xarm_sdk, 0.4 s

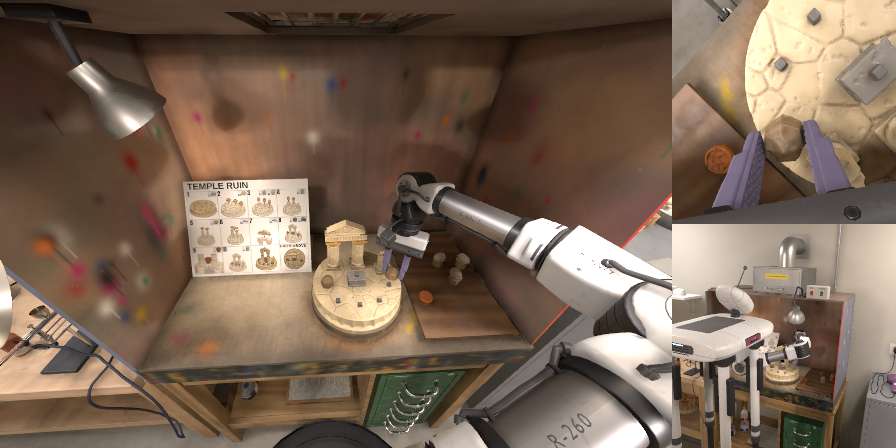R 644 -166 993, -17 11 -98, 51 86 1, 33. Base. Head -2 36. Camera 257 -3 1433, 80 -3 -59, -4 -100 0
arm.set_servo_cartesian([644.0, -166.4, 992.8, 179.6, -11.5, 149.6])
arm.set_gripper_position(253)
base.move(0.0, 0.0, 0.0)
head.move(-2.2, 36.5)

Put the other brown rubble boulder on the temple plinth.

arm.set_servo_cartesian([643.3, -165.1, 962.8, 179.1, -11.3, 149.7])
arm.set_gripper_position(0)
